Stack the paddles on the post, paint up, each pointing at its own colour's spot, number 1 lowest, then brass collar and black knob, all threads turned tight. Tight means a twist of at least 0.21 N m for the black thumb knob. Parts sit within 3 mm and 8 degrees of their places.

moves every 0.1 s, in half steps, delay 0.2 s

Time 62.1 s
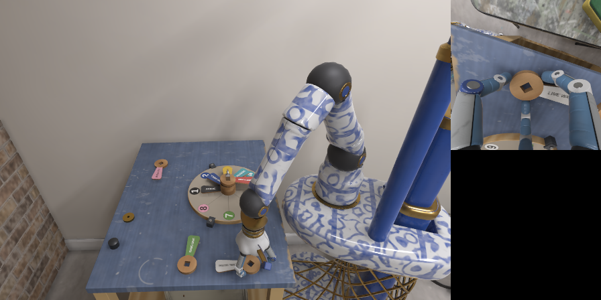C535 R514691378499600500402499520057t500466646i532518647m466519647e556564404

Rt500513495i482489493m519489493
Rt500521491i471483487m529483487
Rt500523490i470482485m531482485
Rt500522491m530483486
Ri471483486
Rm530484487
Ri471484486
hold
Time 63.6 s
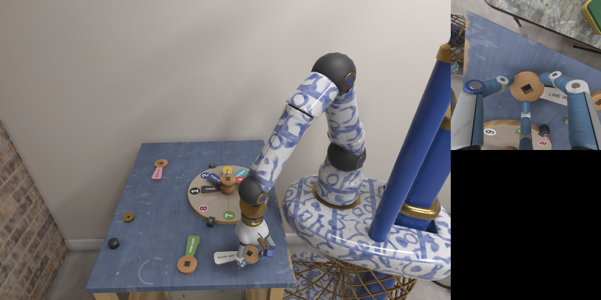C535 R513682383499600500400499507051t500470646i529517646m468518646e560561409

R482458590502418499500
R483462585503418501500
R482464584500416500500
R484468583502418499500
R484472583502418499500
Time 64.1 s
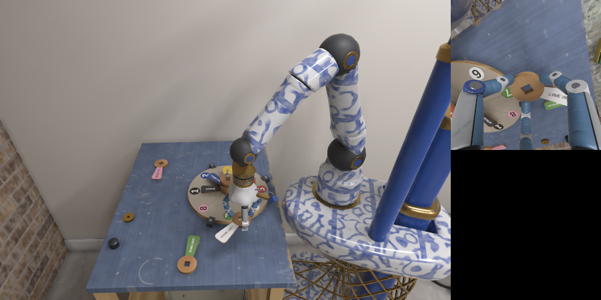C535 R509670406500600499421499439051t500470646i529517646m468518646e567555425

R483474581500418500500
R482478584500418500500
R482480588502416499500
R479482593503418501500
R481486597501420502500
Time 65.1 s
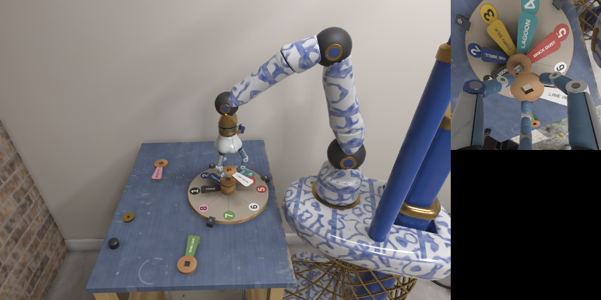C535 R500660453500600500549499413051t500470646i529517646m468518646e567554439

R498500507
hold
hold
R500514500
R501530502
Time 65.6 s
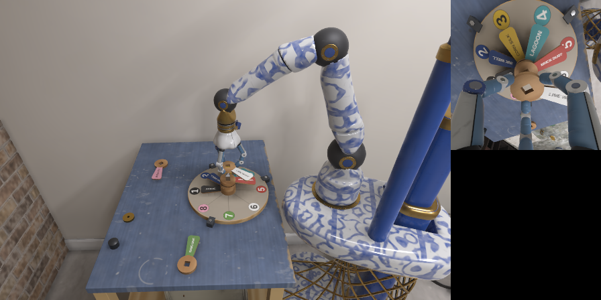C535 R499660457500600500555499416051t500470646i529517646m469518646e566555441

R501538502
R503540501e478508498
R502540499
R499538498
R502532499i471485486m532486487
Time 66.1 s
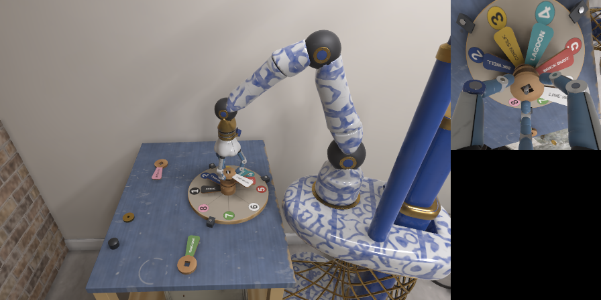C535 R499669457500600500555500416051t500470646i529517646m468518646e561556441

R502522499
R502510499
hold
hold
R502502499t500516494i477488491m525489491
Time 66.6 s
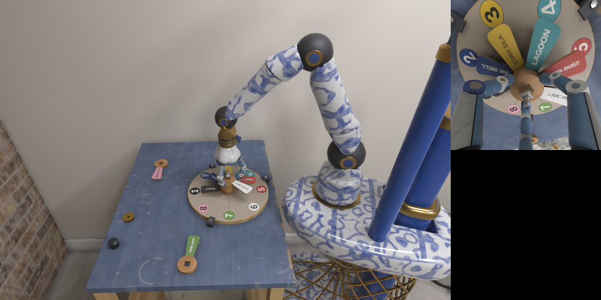C535 R499675457500600500555500416051t500470646i528517646m468518646e557558442

Rt500506498i492496498m509496498
R502500499t500499500i501500500m500500501
R502496499t500499500i501501500m499501500
R500476500500498500500t500499500i502501500m499501500
R499452498t500499500i502501500m499502500
R494430485501496502500t500493500i505503500m496503500
R487426466501494504500t500490500i507504500m494504500
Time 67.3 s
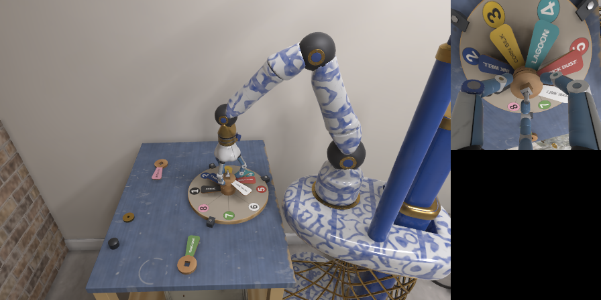C535 R499672457500600500555500417055t500468646i530518646m466519646e558557441

R477450438501492508500t500491501m496502500
R469480416500492513500m499501500
R462498403501492515500t500497500
R463504401499490515500t500499500i501500501
R464508403496490518500t500499500
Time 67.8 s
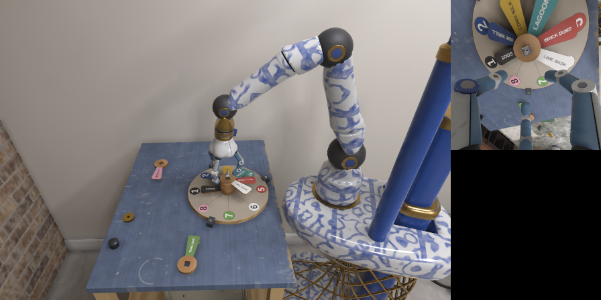C535 R493659441492600501560506420071t500457647i537522646m462522646e567554437

R463512401494490519500
R464516404494490519500
R464520404492490520500
R465528406492488518500
R465534406490488519500
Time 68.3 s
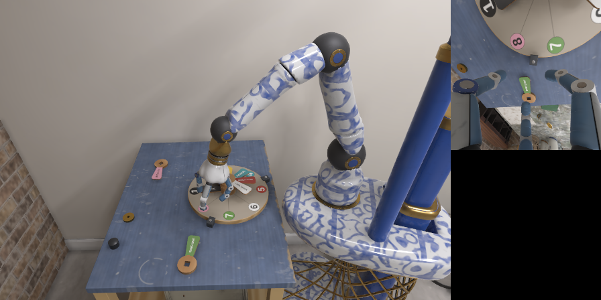C535 R482662414476597497566514426072t500456647i538522647m462522646e563555431

R465540411490490519500
R468544414489492517500
R471546421490492512500
R473542433491494510500
R479534450493496509500
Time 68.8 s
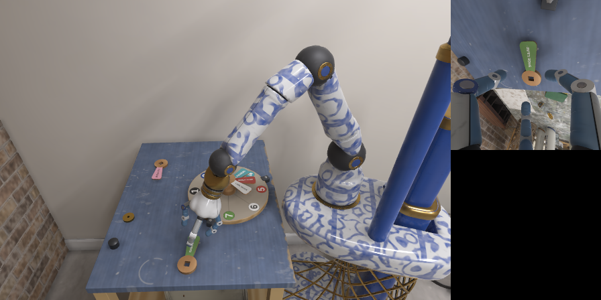C535 R472673389463592487570518431072t500456647i538522647m462522646e553561423

R486522467
R493510486
R499504496499500503500
R500500500
hold
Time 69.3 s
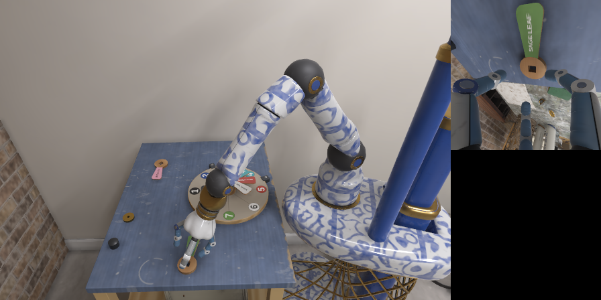C535 R468679379459589482571519432072t500456647i538522647m462522646e546566416

R499502503501500497500
R496510501506500487500e485512495
R494518500510500475500e469524492
R490524497516500462500
R489528500519500454500
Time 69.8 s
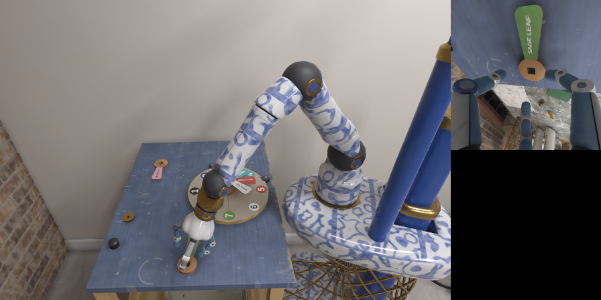C535 R468680379464592485572517433072t500456647i538522647m462522646e544567416

R489530500518500457500
R493532498515500467500
R497532499510500481500
R498530501
R501518502
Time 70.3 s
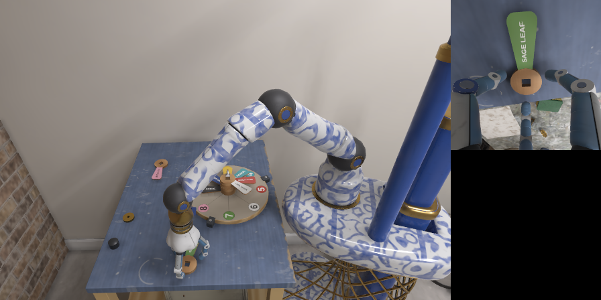C535 R466689379499600500575500434072t500456647i538522647m462522646e529583411

hold
hold
Rt500506500i495497500m505497500
Rt500511500i490494500m509495500
Rt500512500m510494500
Rt500507500i494496500m506496500
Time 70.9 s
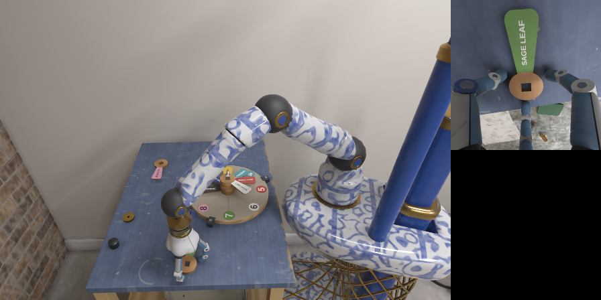C535 R466691379500600500575500434070t500458647i537522647m463522646e527586410

Rt500510497i488493497m512493497
Rt500518494i478487491m522488492
Rt500524490i470483485m529483486
Ri471484486
hold
Rt500521492
hold
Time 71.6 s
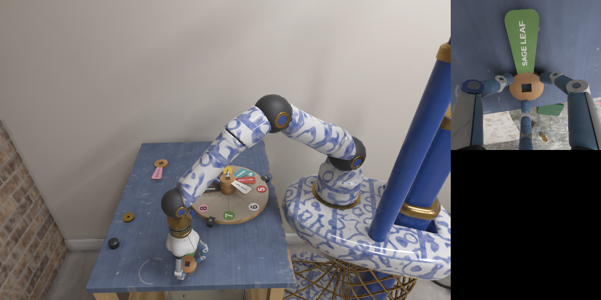C535 R466692379500600500575500434051t500468645i530517646m470517646e527586410

hold
R502480506500502500500
R505454513500508500500
R518438536500534500500
R527436560500562500500
R529448572502578499500
R530460576501586497500m529485487
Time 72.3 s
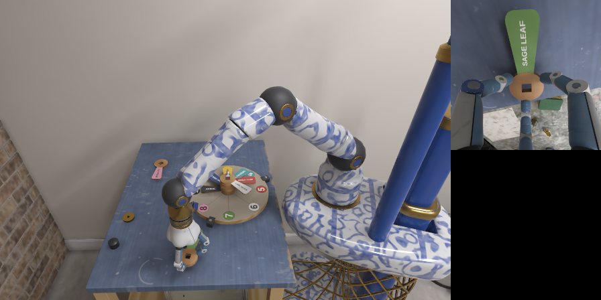C535 R468683383500600500567500426051t500468645i529517646m470517646e532580413

R530464574501588497500
R532466574502588499500
R530470568502586499500
R527472567501588497500e537474508
R528472569501590497500e536476506
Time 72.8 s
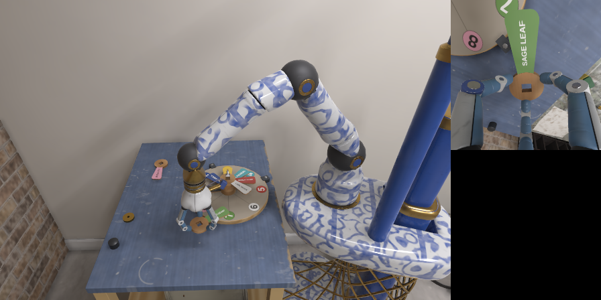C535 R477672403499600500493500400051t500468645i530517646m471517646e544567419

R529476566502588499500
R528478569502586499500
R528480569502586499500
R530482570501586497500
R531484572501586497500
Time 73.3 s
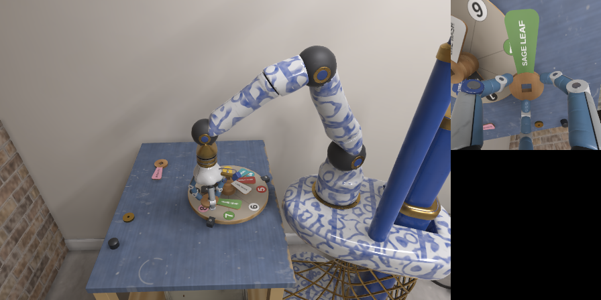C535 R484665421499600500421499439051t500468645i530517646m471517646e554560422

R530486576502586499500i471485486
R533488577502586499500
R534492579500580500500
R532494575500568500500
R525496561502548499500
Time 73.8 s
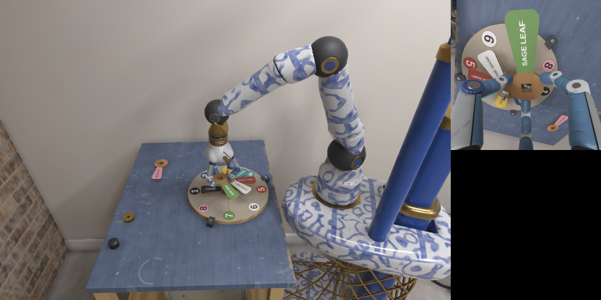C535 R493661442500600500402500518051t500468645i530517646m471517646e561556427

R518500542502530499500
R508500522502514499500
hold
hold
hold
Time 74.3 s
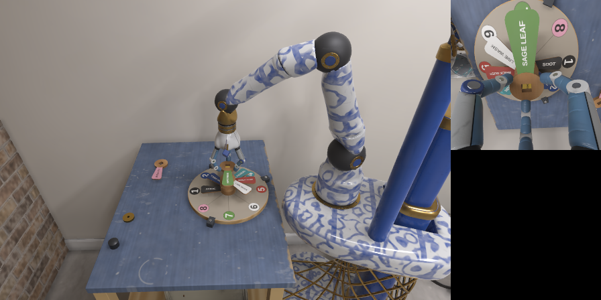C535 R499660456500600500417500556051t500468645i530517646m471517646e564555431

R501510497500498500500
R501522497
R499530498500498500500
R500536500
R500536500e475512490
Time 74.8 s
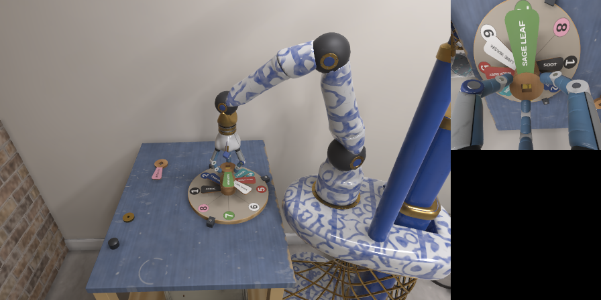C535 R499662456500600500417500555051t500468645i530517646m471517646e563555430

R500534500i470486486m529485486
R502526499
R502518499
R500508500
R500502500
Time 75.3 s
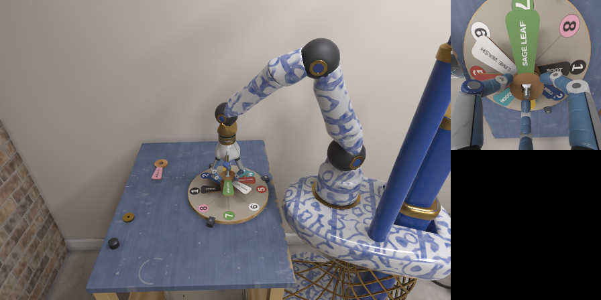C535 R499672456500600500416500555051t500468645i529518646m471517646e557558429

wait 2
Rt500510497i484492495m516492495
R500502500t500499500i499500500m501500500
R500500500i501500500m499500500
R502496499t500499500i501501500m499501500
R500476500t500498500i501501500m499501500
R496452501t500497500i502501500m499501500
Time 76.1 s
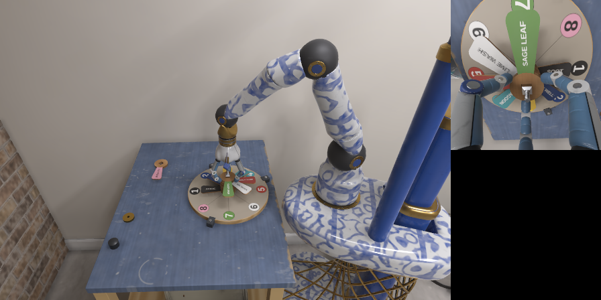C535 R499673456500600500416500555054t500467646i531519646m469518646e556558429

R483436511501498502500t500491500i506503500m494503500
R463436522502496506500
R439456538502496510500t500494501
R422484548503496514500t500497501
R413498554504494518500i501500501
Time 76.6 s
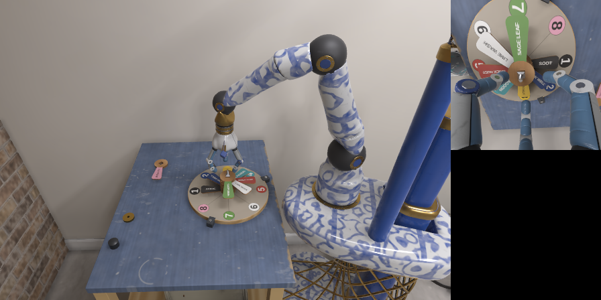C535 R495660458497600501415497553066t500459646i535521646m465521646e561556430

R412500556505494519500m499501501
R414498556508494521500
R411500554508494522500
R413504554508494522500
R412508556511496524500
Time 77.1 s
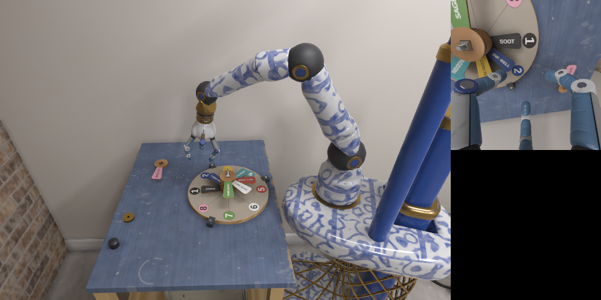C535 R472657472483598505414483548072t500456647i538522647m462522647e548563434

R413516554511496524500e456536519
R414522551511494524500
R417530552513494523500
R419536552513496523500
R420544549513496523500
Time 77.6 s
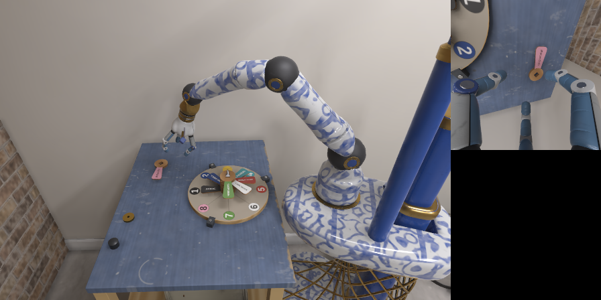C535 R448660487464592512417462541072t500456647i538522647m462522647e535573440

R424548548514496520500
R431548545513498517500
R437544538510498515500
R454534530507498512500
R471522519
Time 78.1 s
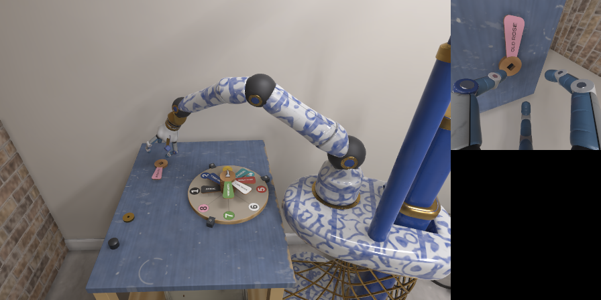C535 R426671500449584520423445533072t500456647i538522647m462522647e523588449

R485512510502500506500
hold
R500500500
hold
hold
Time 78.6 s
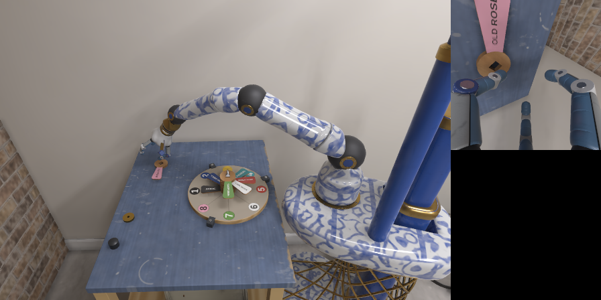C535 R419677505444580523426440530072t500456647i538522647m462522647e519597453

R501510502
R501520504
R501524504
R501524502
R501520502
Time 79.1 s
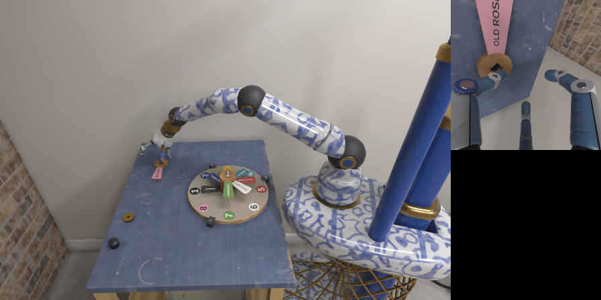C535 R419679506444579523427439530072t500456647i538522647m462522647e519598454

R502514499
R511508494498502494500
R524506489495502487500
R537506484492500479500
R547506483490500474500
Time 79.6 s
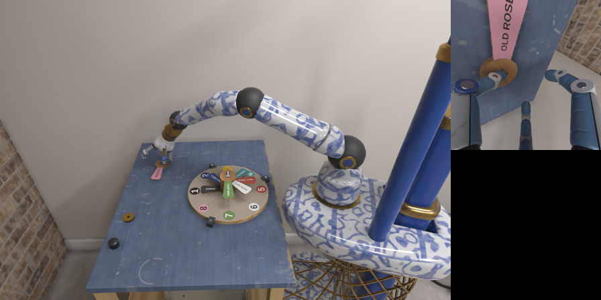C535 R420684505446581522425442531072t500457647i538522647m462522647e518599454

R550506479490500472500
R546508481488500474500
R536506487490500480500
R525504493494500485500
R511502496
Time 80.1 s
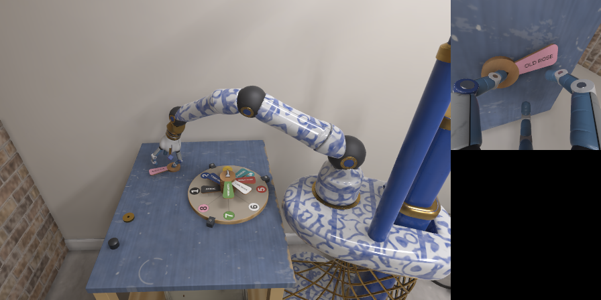C535 R433686500465593514415462536072t500457647i538522647m462522647e518597451

hold
hold
R502482499500496496500
R504468499499488492500
R514476493500474483500
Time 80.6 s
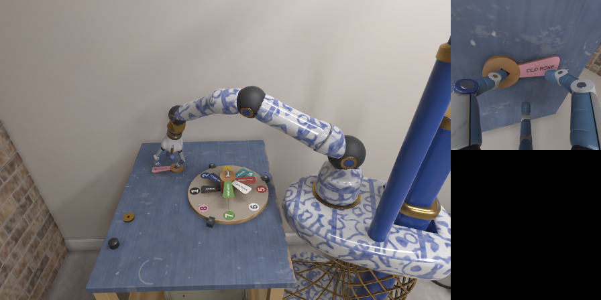C535 R435686499470595513413468536072t500457647i538522647m462522647e518597451

R526494490498460473500
R529508487496454467500
R530516489494452468500
R522526492493458475500
R515534494493468481500
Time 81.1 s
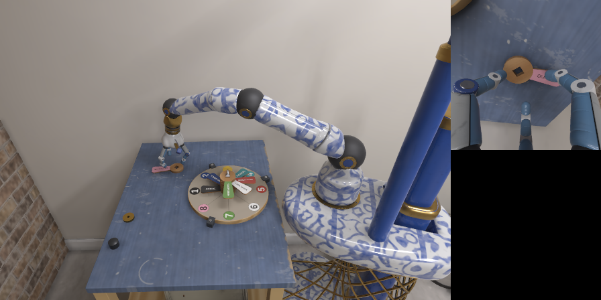C535 R441683496488599505401488506072t500456647i538522647m462522647e518600454

R507534497496484489500
R502530499
R500516500
hold
Ri501500500
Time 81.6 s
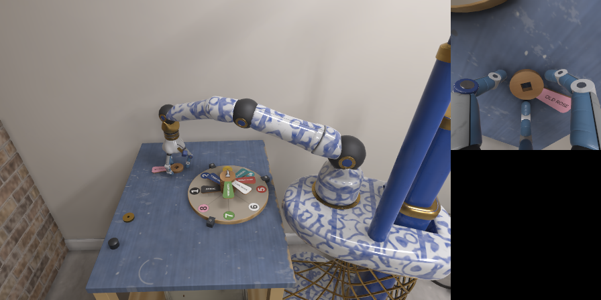C535 R444691495500600500401500487071t500456647i538522647m462522646e515611459

hold
Rt500503500i497498500m502498500
Rt500509500i492496500m507496500
Rt500512500i489494500m510494500
R502506499t500507500m510494500
Rt500506500i495497500m505497500
Rt500504499i495497499m505497499
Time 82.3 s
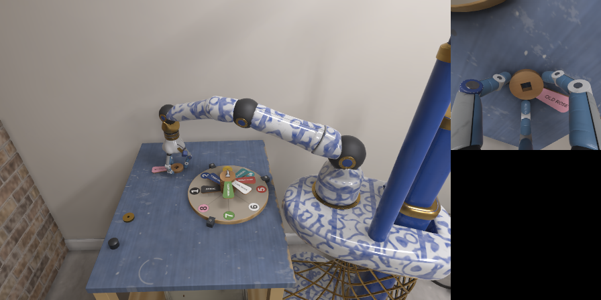C535 R444691495500600500401500487057t500466647i531518647m467519647e515611459

Rt500514496i484490494m517491495
Rt500522491i473484487m527484488
Rt500524489i470482484m531482485
Rt500523490i471483485m530482486
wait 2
R505480496
R512456491500498500500e506462483
R530436478500490500500
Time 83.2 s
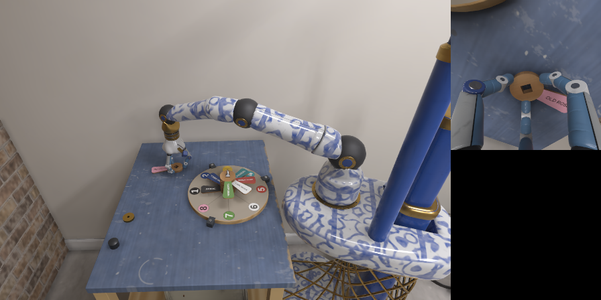C535 R444691495500600500401500487051t500469646i528517646m469518646e515611459

R550430462500482500500
R567436451500476500500
R576444446499474498500
R579448443499470498500
R581452442499468498500
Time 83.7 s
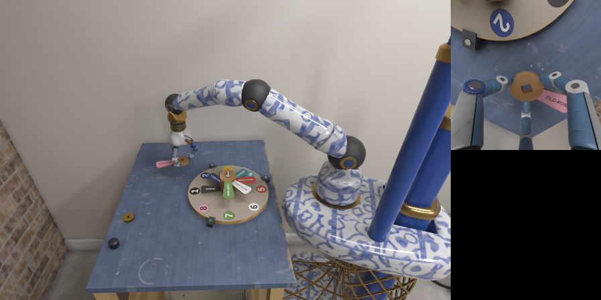C535 R455676488499600500403499475051t500469646i528517646m469518646e523589450

R583456441501466497500
R585460441500466496500
R588468437499468496500
R586476438499470498500
R583482441499474498500
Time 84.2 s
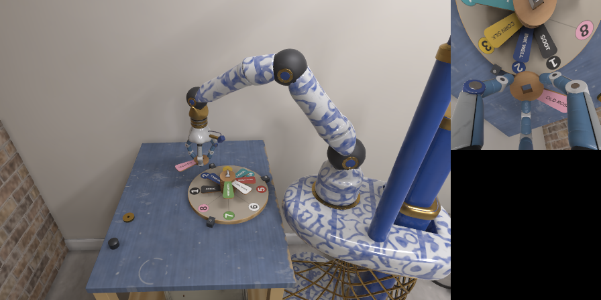C535 R477664472499600501415499447051t500469646i528517646m469518646e544566441

R573488449499480498500
R556494462499486498500
R537498473499492498500
R519500487
R507500495
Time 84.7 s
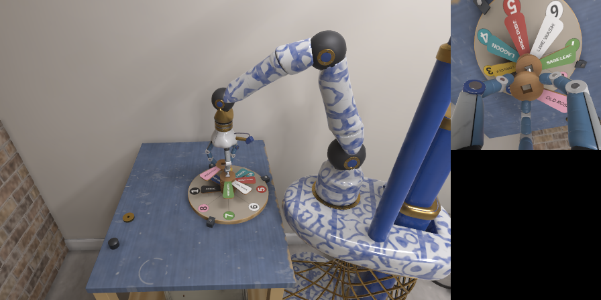C535 R497660458499600500428499431051t500469646i528517646m469518646e564555436

R502500499499500498500
hold
hold
R500508500
R502518499500498500500
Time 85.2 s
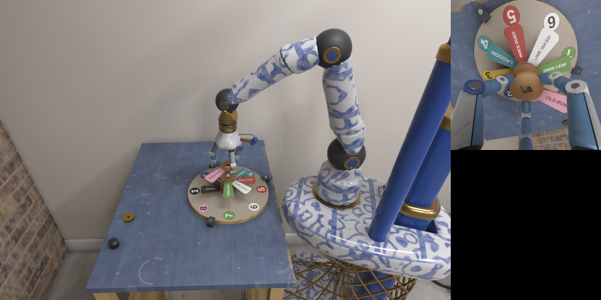C535 R500660456500600500429500430051t500469646i528517646m469518646e566554436

R501524502
R501528502
R500530500i471484486m529481486
R502528499
R502520499
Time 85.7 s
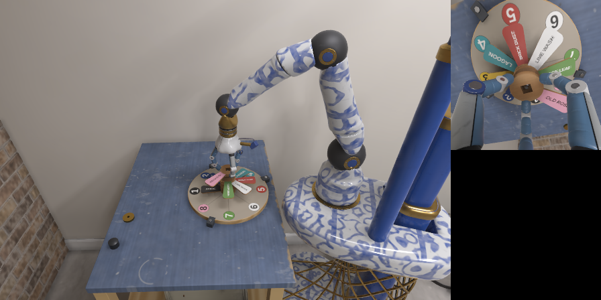C535 R500665456500600500430500429051t500469646i528517646m469518646e563555436

R500514500
hold
hold
hold
R502502499t500517494i479487491m523487491e495500493
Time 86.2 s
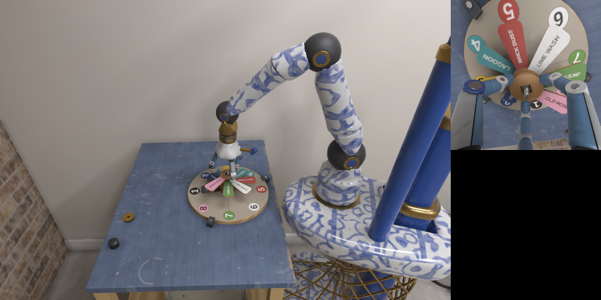C535 R500670456500600500430500429051t500469646i528518646m468518646e560557437

Rt500506498i492495498m508495498
Rt500499500i501500500m500500501
R501498502t500499500i501501500m499500500
R501488502t500498500i502501500m499501500
R500478500t500498500i502501500
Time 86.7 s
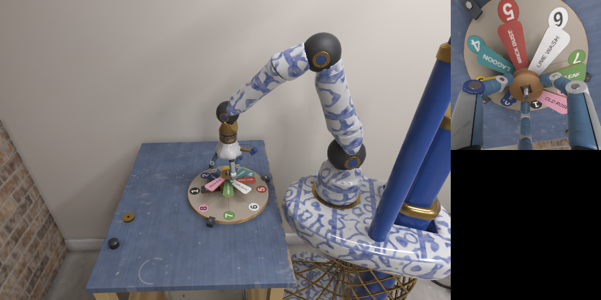C535 R500670456499600500430499429053t500468646i528518646m466518646e560556436

R500470500t500493500i505502500m496502500
R500470500t500490500i508503500m494504500
R500482500m496503500
Rm499501500
Rm501500500
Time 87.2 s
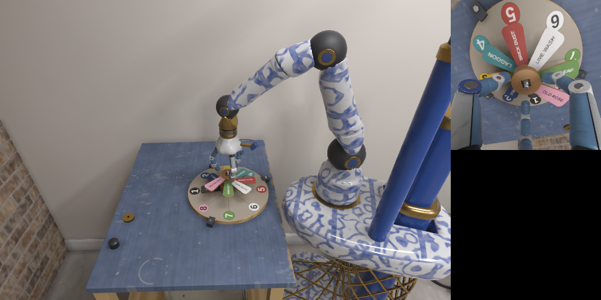C535 R500664456500600500430500429065t500461646i533521646m463521646e563555436

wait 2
Rt500494502i506502502m496503502
Rt500481504i516509503m485509503
Rt500470502i527515502m474515502
Rt500471499i528516498m473516498
Rt500479497m481511497
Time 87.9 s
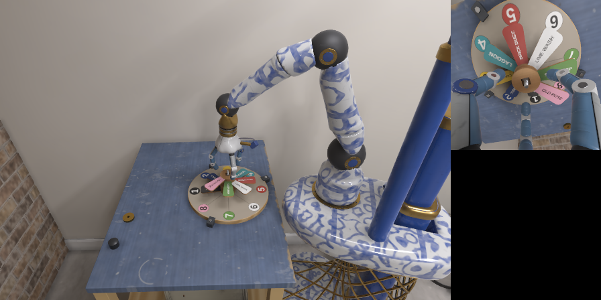C535 R500664456500600500430500429084t500450648i543525648m457525648e564555436

hold
Ri504502499m496502499
hold
hold
R497484499500502500500t500507500i496497501m503498500
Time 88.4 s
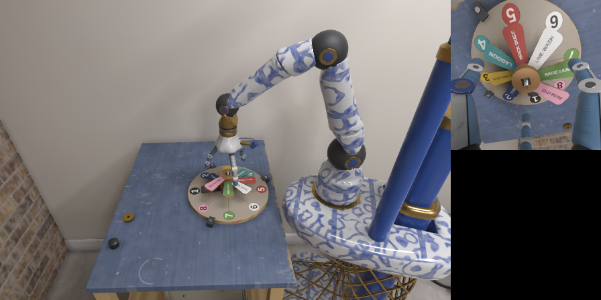C535 R500664456500600500430500429142t500419647i570541646m430541647e564555436

R492470496501504502500t500512500i491495500m508495500
R475474490502512506500t500511500i489494500m510494500
R455484483502522506500t500509499i491495499m509495499
R438494476501528508500t500506500i491495500m509495500
R430502473500534511500t500505500i490494500m510495500
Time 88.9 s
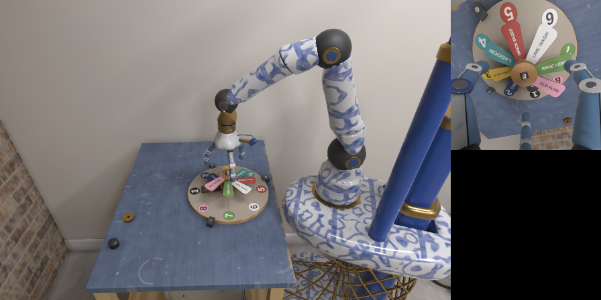C535 R497659455498600501426499432129t500429647i563536647m436537647e565554435

R430504473499538513500t500505500i489494500m510494500
R428504473497538514500t500505500i490494500m510494500
R428504473497540514500t500507500i490494500m510494500
R428506473495542515500t500507500i490494500m510494500
R431506475493542515500t500508500i490494497m510494498
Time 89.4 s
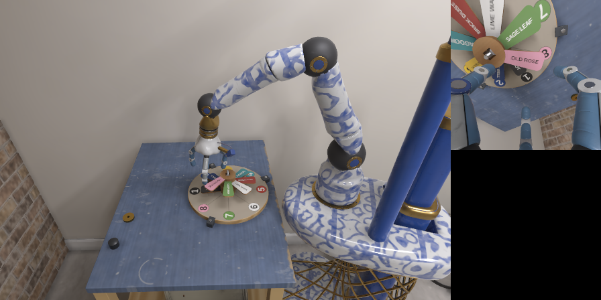C535 R479659448489599502409491459101t500438647i549528647m451529647e555558432

R431506475491544516500t500508500i490494493m510494494
R434508478491542516500t500509500i490494489m510494490
R436512477491542516500t500509500i495498494m505497494
R437516479489542517500t500511494i496498494m504498494
R437520479487542516500t500512490m503499495
